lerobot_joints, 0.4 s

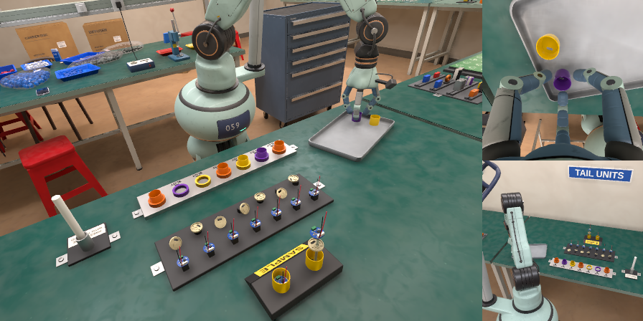R joints -36 29 108 -10 35 164, 361 286 34, 1 0 -100, -49 -87 -1, 38, tips 0 -27 147, 24 13 146, -23 14 146. Torso joints 227. Base. Camera 853 -441 439, -72 40 -57, 54 84 -9
{"j1.pos": -36.5, "j2.pos": 29.1, "j3.pos": 107.6, "j4.pos": -10.2, "j5.pos": 35.4, "j6.pos": 163.8, "grip.pos": 27, "thumb_x.pos": 0.0, "thumb_y.pos": -27.0, "thumb_z.pos": 146.8, "index_x.pos": 23.7, "index_y.pos": 13.4, "index_z.pos": 146.5, "middle_x.pos": -23.1, "middle_y.pos": 13.8, "middle_z.pos": 146.3, "t1.pos": 226.7, "forward.pos": 0.0, "left.pos": 0.0, "turn_left.pos": 0.0}

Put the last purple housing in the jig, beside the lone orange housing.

{"j1.pos": -36.5, "j2.pos": 29.2, "j3.pos": 107.7, "j4.pos": -10.3, "j5.pos": 35.2, "j6.pos": 163.8, "grip.pos": 21, "thumb_x.pos": 0.0, "thumb_y.pos": -22.0, "thumb_z.pos": 146.8, "index_x.pos": 19.7, "index_y.pos": 11.4, "index_z.pos": 146.5, "middle_x.pos": -20.1, "middle_y.pos": 11.8, "middle_z.pos": 146.3, "t1.pos": 226.7, "forward.pos": 0.1, "left.pos": 0.0, "turn_left.pos": 0.0}
